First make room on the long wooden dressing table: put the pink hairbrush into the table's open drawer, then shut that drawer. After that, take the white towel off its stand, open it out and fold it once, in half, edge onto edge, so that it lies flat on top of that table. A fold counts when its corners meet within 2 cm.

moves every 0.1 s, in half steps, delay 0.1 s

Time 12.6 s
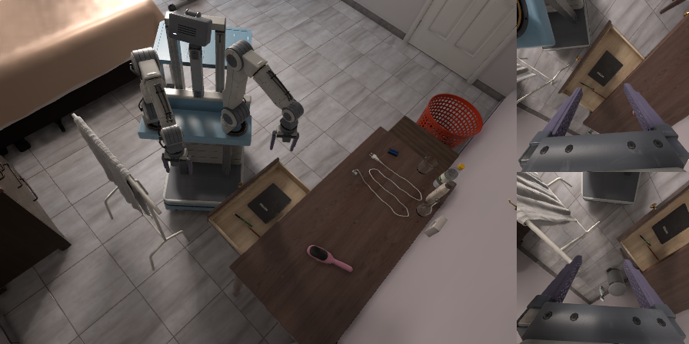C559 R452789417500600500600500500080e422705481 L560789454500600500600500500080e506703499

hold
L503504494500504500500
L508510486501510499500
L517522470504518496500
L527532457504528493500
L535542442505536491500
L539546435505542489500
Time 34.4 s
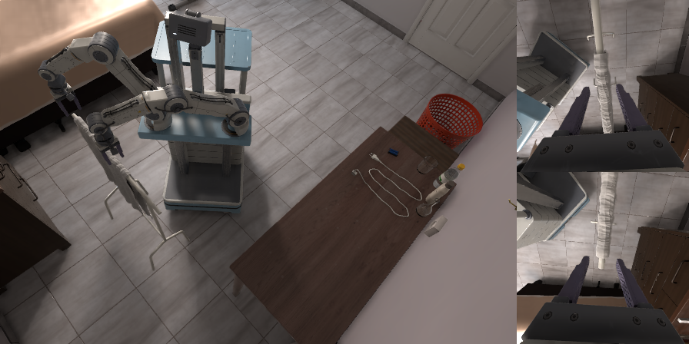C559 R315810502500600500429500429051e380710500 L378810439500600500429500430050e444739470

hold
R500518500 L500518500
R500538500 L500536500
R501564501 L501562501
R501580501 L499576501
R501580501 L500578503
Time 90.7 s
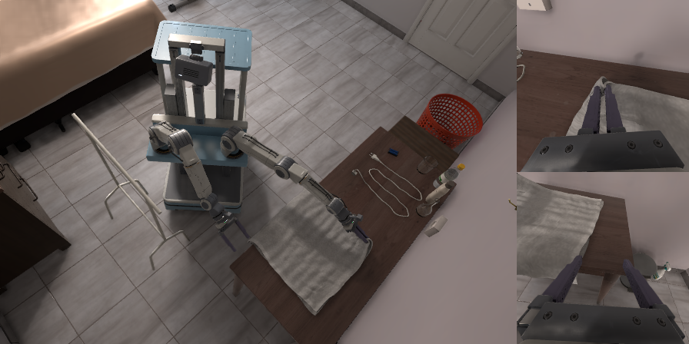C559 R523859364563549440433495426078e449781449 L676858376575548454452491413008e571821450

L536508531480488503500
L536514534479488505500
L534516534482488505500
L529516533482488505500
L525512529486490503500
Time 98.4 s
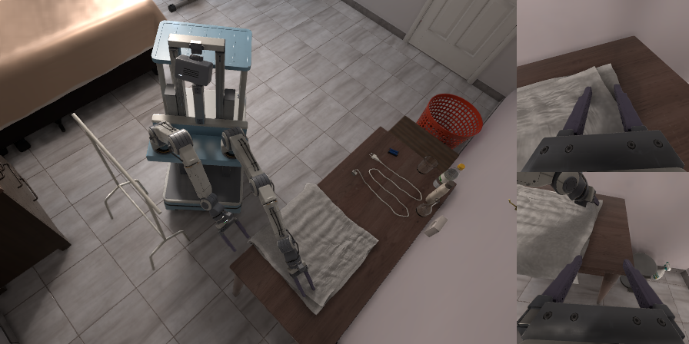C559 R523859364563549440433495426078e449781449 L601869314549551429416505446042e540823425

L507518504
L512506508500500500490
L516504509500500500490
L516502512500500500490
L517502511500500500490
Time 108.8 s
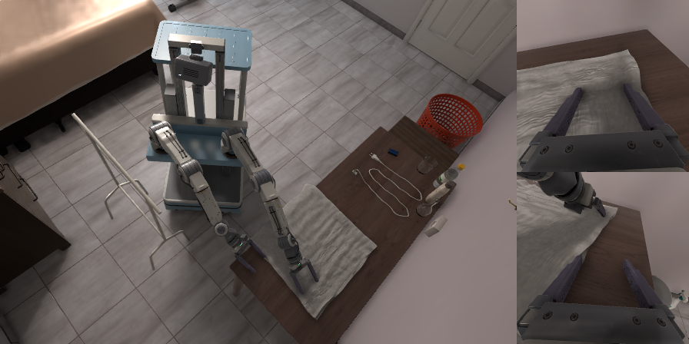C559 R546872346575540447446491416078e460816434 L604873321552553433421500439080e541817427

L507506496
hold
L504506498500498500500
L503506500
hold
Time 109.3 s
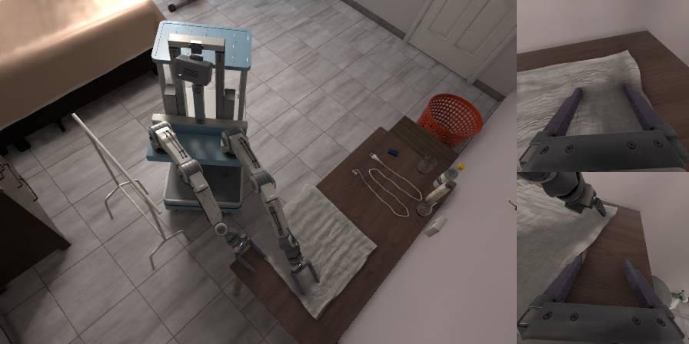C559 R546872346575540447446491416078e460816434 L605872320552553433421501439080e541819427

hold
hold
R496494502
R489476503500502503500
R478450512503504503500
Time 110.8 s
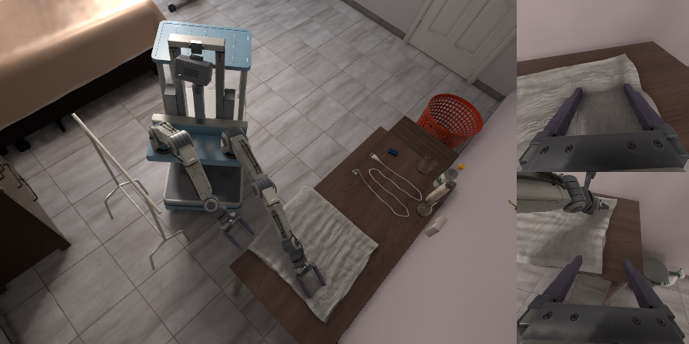C559 R529855367569553451442500418078e449782449 L613872317555542428421499438080e545832426

L504472501501498499500
L505454515508496500500
L509442531511492502500
L531448557514488505500
L555462579517484508500
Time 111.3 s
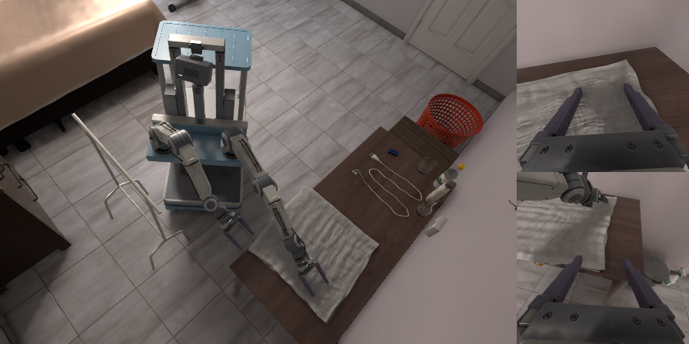C559 R529855367569553451442500418078e449782449 L615865319558545431423501436080e544826427

L577476600516482509500
L587486609514480511500
L591492616513478510500
L593496617510478510500
L594502619509480508500
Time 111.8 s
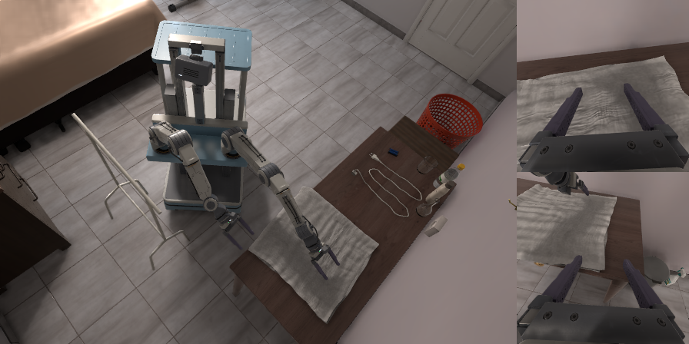C559 R529855367569553451442500418078e449782449 L633861342563556446433504426080e551810435

L594506619507480510500
L593512617506480508500
L590516618504480507500
L584520612504480507500
L575520601503482506500
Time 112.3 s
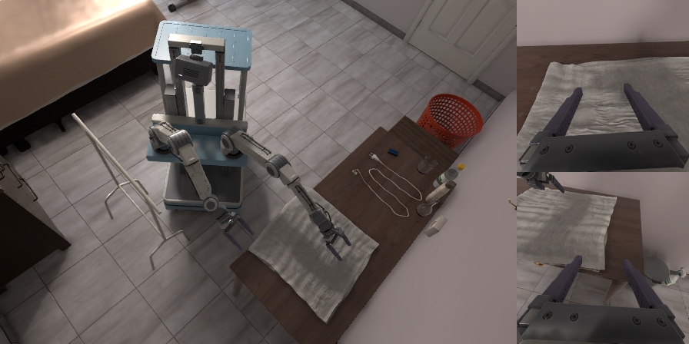C559 R529855367569553451442500418078e449782449 L650863363566561456443503418080e558806442

L560516579502486504500
L544512558501490501500
L526506533
hold
hold
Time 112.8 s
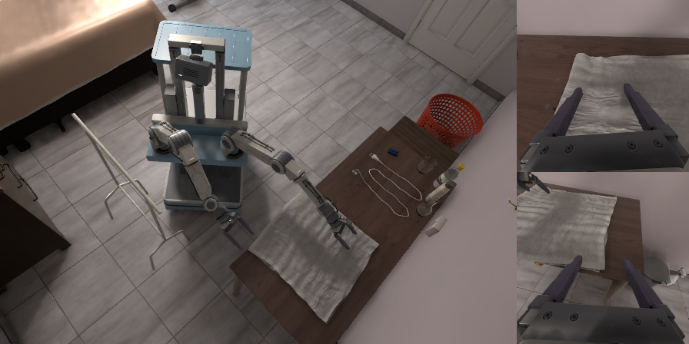C559 R529855367569553451442500418078e449782449 L660866377568563462449503414080e564807448

hold
hold
hold
L500510500500500503500
L500520500
L501528501499498504500
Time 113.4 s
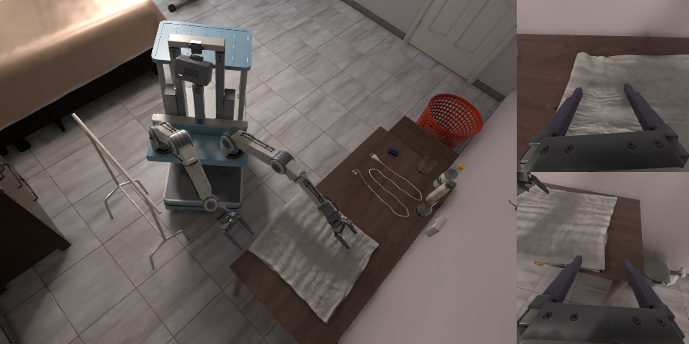C559 R529855367569553451442500418078e449782449 L660867377568563462450503414080e564807448

L501530499499498504500
L501530499
L503528497499500504500
L507518490497502500500
L511510483496504496500
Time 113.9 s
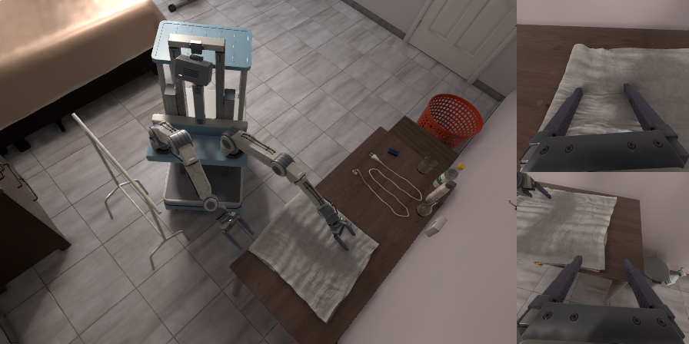C559 R529855367569553451442500418078e449782449 L661872377567565462450501413080e565811447

L515508475494504492500
L515506473494504492500
L516506471493504490500
L516506471493506490500
L515506473493506490500
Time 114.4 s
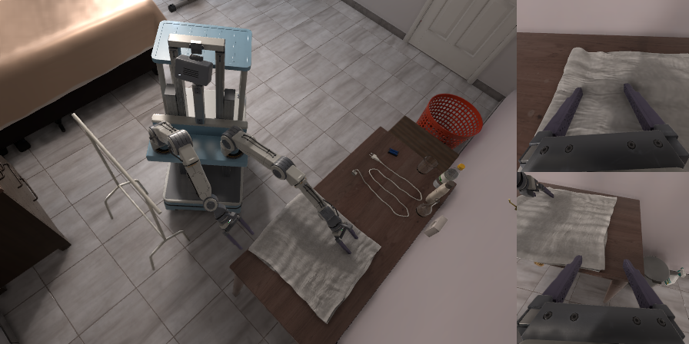C559 R529855367569553451442500418078e449782449 L664873372569558457448500415080e567818446

L515506475493506490500
L515506475493504490500
L513506477493504490500
L512506478493506490500
L509506481493506490500
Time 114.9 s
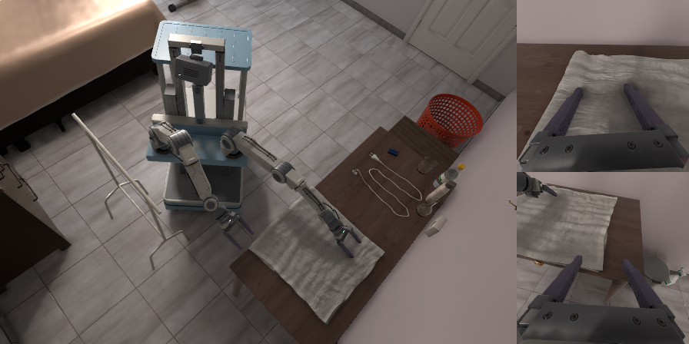C559 R529855367569553451442500418078e449782449 L667872367571551452445499417080e568825445

L507506487
hold
hold
hold
hold
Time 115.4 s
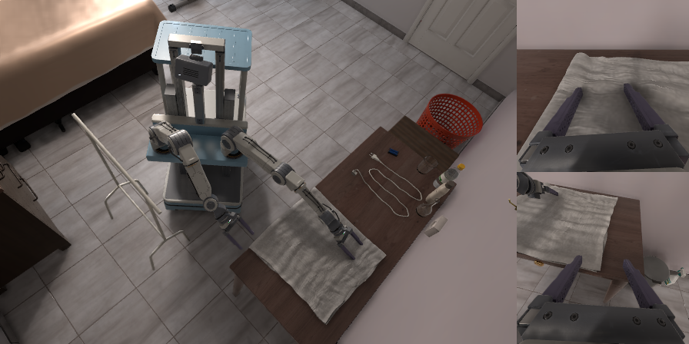C559 R529855367569553451442500418078e449782449 L668872365572548450443499418080e568828445

hold
L496488502
L492470506503500503500
L481448512503500506500
L468432517506500508500
L447424527513500512500
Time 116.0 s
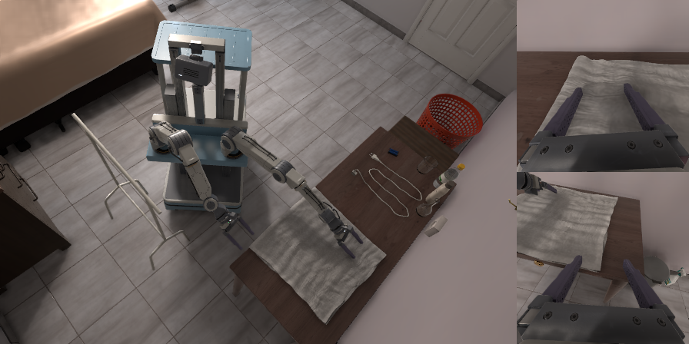C559 R529855367569553451442500418078e449782449 L666866367571550451443499418080e567819446

L426424535517500516500
L407424544519502518500
L393426550520504519500
L384426553520506516500
L379426553517508514500
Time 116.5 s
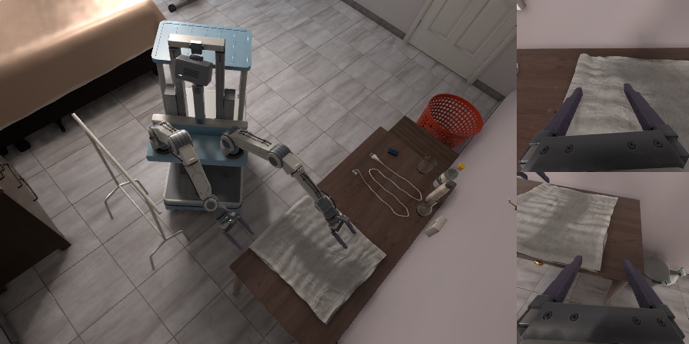C559 R529855367569553451442500418078e449782449 L648851375564563456442503419080e556791452

L379426553515508514500
L380428555513508512500
L387432550510508510500
L398438547509508508500
L419450536506506505500
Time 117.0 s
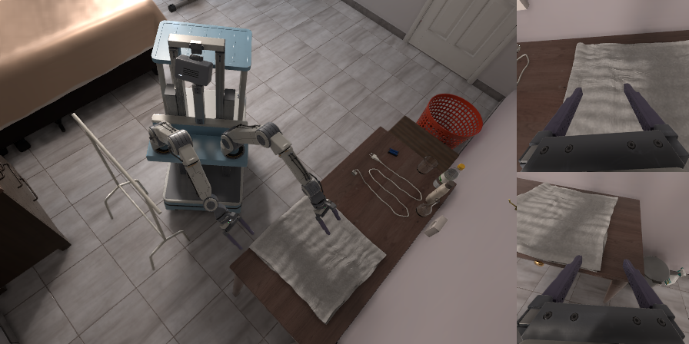C559 R529855367569553451442500418078e449782449 L627837385558570459437506422080e543773461

L440464526504504504500
L465480514
L483490506
hold
hold
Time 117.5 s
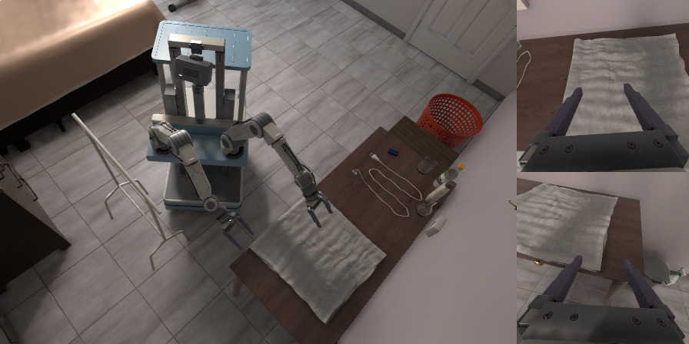C559 R529855367569553451442500418078e449782449 L617832389555573459436506424080e534766468

hold
hold
hold
hold
hold
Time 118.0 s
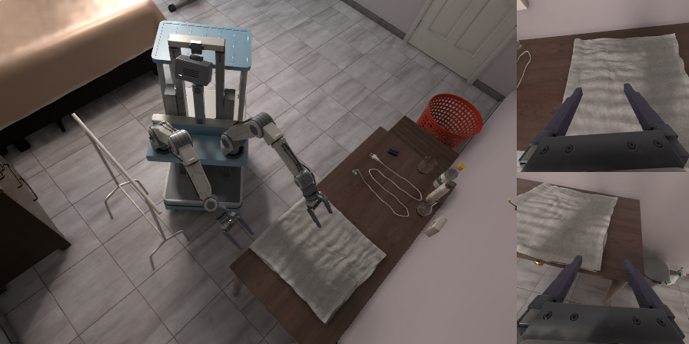C559 R529855367569553451442500418078e449782449 L617831389555573459435506424080e534766468

hold
hold
hold
hold
hold
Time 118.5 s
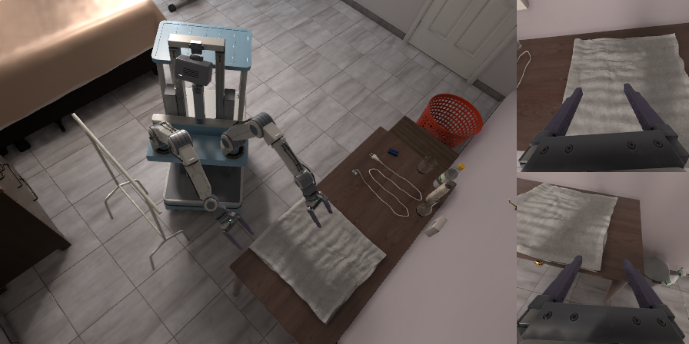C559 R529855367569553451442500418078e449782449 L617831389555573459436506424080e534766468

done
